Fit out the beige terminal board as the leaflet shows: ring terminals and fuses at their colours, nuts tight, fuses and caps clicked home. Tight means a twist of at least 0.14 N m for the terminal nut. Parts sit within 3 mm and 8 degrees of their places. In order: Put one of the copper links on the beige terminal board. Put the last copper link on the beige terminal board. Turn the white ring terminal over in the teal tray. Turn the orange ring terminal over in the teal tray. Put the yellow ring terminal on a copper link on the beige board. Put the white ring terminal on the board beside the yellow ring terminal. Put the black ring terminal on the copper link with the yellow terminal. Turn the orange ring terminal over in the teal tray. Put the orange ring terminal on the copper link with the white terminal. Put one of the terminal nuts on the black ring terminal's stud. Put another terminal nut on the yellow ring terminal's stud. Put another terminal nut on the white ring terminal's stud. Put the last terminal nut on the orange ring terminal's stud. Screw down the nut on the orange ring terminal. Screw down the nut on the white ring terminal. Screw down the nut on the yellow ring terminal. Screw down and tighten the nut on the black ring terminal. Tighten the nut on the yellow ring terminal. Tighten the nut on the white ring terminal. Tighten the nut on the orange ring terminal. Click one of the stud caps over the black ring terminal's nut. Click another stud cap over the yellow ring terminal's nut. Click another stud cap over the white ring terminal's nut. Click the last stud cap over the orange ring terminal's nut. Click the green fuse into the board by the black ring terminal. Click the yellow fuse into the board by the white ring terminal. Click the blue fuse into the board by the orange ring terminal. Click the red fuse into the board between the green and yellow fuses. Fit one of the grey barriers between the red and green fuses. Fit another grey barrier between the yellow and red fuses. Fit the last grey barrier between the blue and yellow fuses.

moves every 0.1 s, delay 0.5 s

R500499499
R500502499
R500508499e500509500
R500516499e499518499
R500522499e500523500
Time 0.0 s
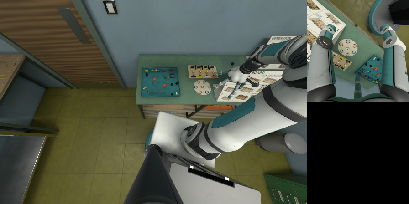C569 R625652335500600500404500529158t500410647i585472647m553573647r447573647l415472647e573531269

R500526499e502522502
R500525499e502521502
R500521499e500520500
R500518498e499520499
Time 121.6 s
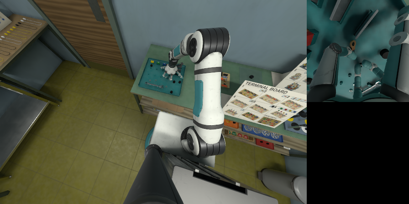C569 R539703387500600500448500415022t500481632i613463629m511515632r489515632l388464630e547565318

R500500500
R500498499
R500495498t500498502
R501492498
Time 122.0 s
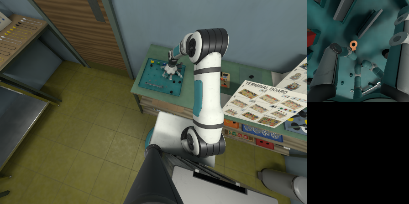C569 R539703388500600500447500415021t500482632i613463629m511515632r489515632l388464630e547565318

R501488499t500499500
R501477499500501500500t500501499
R500467500500505500500
R500469499500522500500
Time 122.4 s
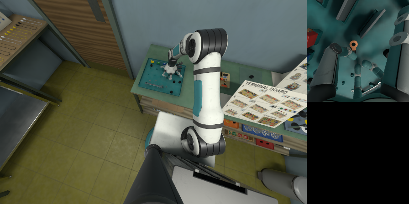C569 R538703389500600500448500415022t500481632i613463629m511515632r489515632l388464630e547566319

R501479499500539500500
R501490499499547500500
R501497500500549500500
R501499500500550500500
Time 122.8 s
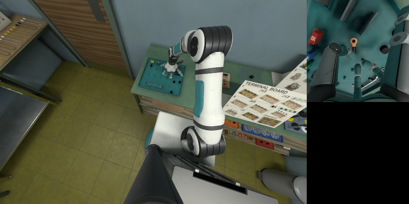C569 R539695388500600500446500416022t500481633i613463629m511515632r489515632l388464630e547562316

R501498499500550500500
R501499499500550500500
R501499499500550500500
R501499500500550500500
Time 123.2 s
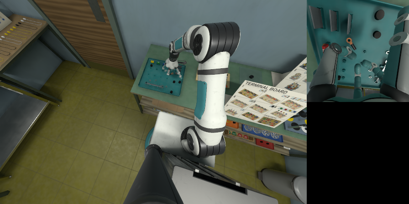C569 R539688389500600500409500458022t500481633i613463629m511515632r489515632l388464630e547557313

R501499500500549500500
R501499499500549500500
R501499499501550500500
R501499499501550500500
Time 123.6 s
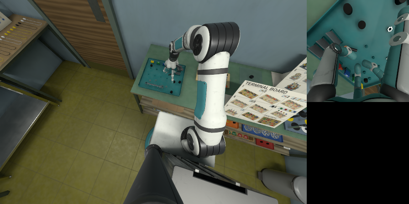C569 R539688389500600500405500531022t500481633i613463629m511515632r489515632l388464630e547558313

R501499499500549500500
R501499499500549501500
R501499500500550500500
R501498500500550500500
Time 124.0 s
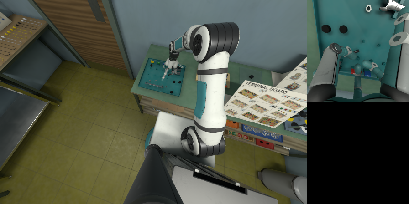C569 R539688389500600500451501587022t500481633i613463629m511515632r489515632l388464630e547558313

R501499499500549500500
R501499499501549500500
R501500499501550500500
R501502499500550500500
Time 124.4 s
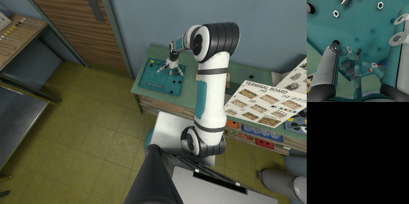C569 R539688389500600500523500597022t500481633i613463629m511515632r489515632l388464630e548558313

R501506499500550500500
R501509500500550500500
R501512499500549500500
R502515499501549500500
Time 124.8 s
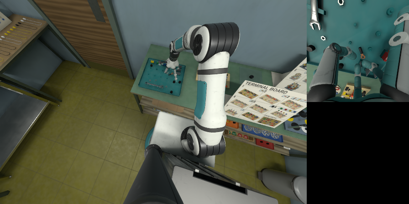C569 R539688389500600500583500556022t500481633i613463629m511515632r489515632l388464630e548558313

R501516499501548500500
R501514499500541500500
R501511499500531500500
R501506499501517500500
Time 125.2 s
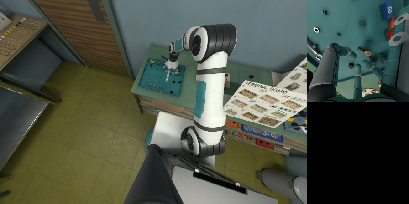C569 R539691390500600499599500485022t500481633i613463629m511515632r489515632l388464630e548560314

R500500499501506500500
R500498499
hold
R501500500
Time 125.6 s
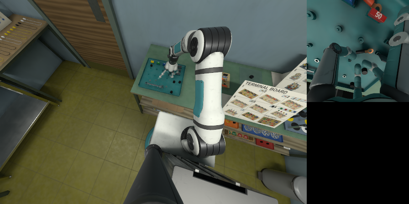C569 R540698390500600499570499428022t500481633i613463629m511515632r489515632l388464630e547563317

R504505502
R507511504
R505512503
R502509501
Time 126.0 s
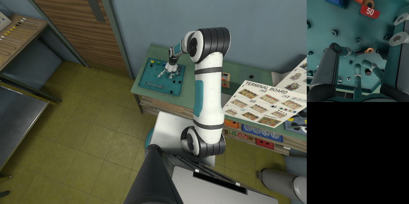C569 R540699390500600500562500421022t500481633i613463629m511515632r489515632l388464630e547564318

R500504499
hold
R501499499
hold
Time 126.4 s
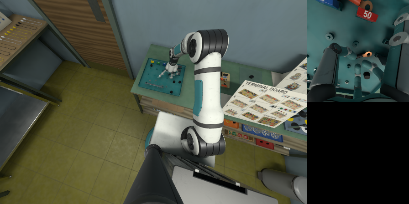C569 R541703391500600500562500422022t500481633i613463629m511515632r489515632l388464630e548567319

Rt500502500m499499500r501499500l499500499
Rt500505500m497496500r503496500
hold
Rt500505500m497496500r503496500
Rt500505500m497496500r503496500
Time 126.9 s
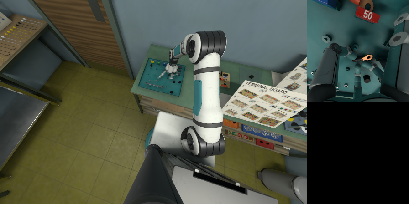C569 R541705391500600500562500422022t500481633i613463629m511515632r489515632l388464630e548568321

Rt500505500m497496500r503496500
Rt500499500m500500499r502498500
Rt500502498i499500501m499498498r501499498l499500499
Ri497501503m499498497l501500501
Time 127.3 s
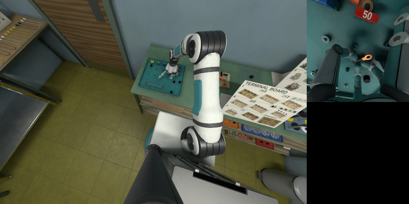C569 R541705391500600500562500422014t500486633i613463629m509512633r491512633l389464631e548569321

Rt500504498i496502504m498497498r501499498l502500502
Ri495502504r501498498
Rl502501502
hold
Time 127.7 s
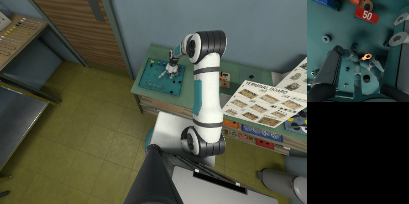C569 R541705391500600500562500422010t500487633i613463629m507511633r493510634l389464631e548568321

R500498499i495502504m499497498
R500492499
R501484499i495502504
R501477499
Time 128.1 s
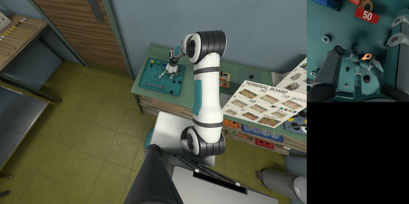C569 R541705391500600500562500422009t500489633i609464633m507511633r492511633l392465633e548568320

R501475498
R500483498
R500493499
hold
hold
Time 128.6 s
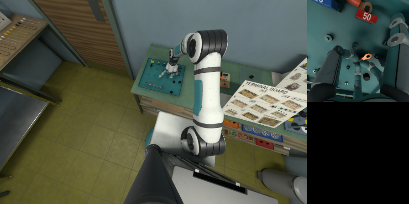C569 R541702391500600500562500422009t500489633i604466637m507511633r492511633l393465635e548567319

R505485498
R512474497500498499500
R531478495499492498500
R550492492498487497500
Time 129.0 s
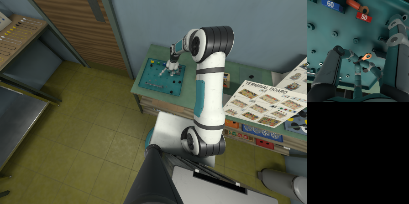C569 R541695391500600500562500422009t500489633i602467638m507511633r492511633l393465635e548563317

R561498492499485496500
R561499492499485496500
R560499491498485496500
R561499491498485496500
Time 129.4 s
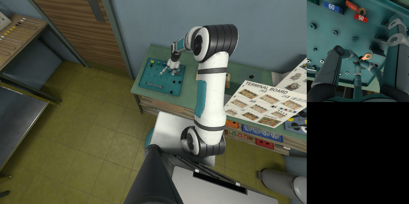C569 R544690391501600500563500422009t500489633i602467638m507511633r492511633l393465635e549559314

R561499491498485496500
R560501491497485495500
R558505492497485495500
R554509492497487496500
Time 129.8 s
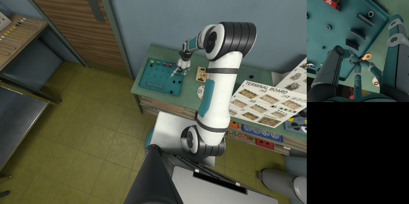C569 R567688388506600499578495437009t500489633i602467638m507511633r492511633l393465635e559557312

R543510493498490497500
R530509495499493498500
R515504497500496498500
R505500499
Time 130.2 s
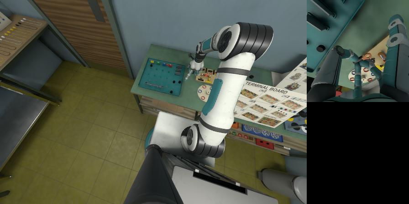C569 R593688385512599497589488457009t500489633i602467638m507511633r492511633l393465635e569558312

R500499499
R500499499500500500500
hold
hold
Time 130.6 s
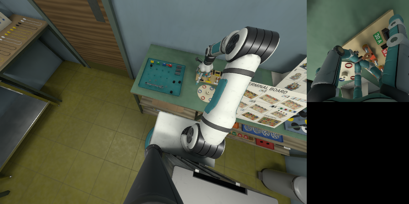C569 R612692382516599496595483472009t500489633i602467638m507511633r492511633l393465635e577562313

R499503499
R499507499500499499500
R499508499
R500506499
R500504499
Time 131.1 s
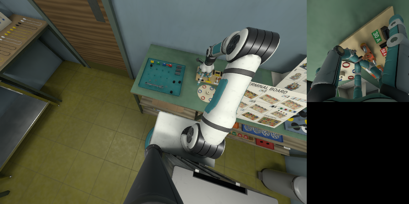C569 R613693382517598496595483473009t500489633i602467638m507511633r492511633l393465635e578562313

R500503498
R500503499
R500504499
R501503499
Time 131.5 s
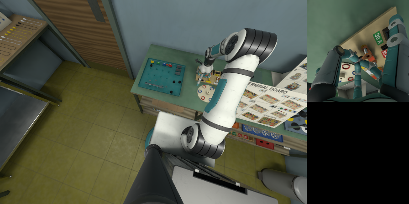C569 R613695382518598496595482474009t500489633i602467638m507511633r492511633l393465635e578563314

hold
R500500499
hold
hold
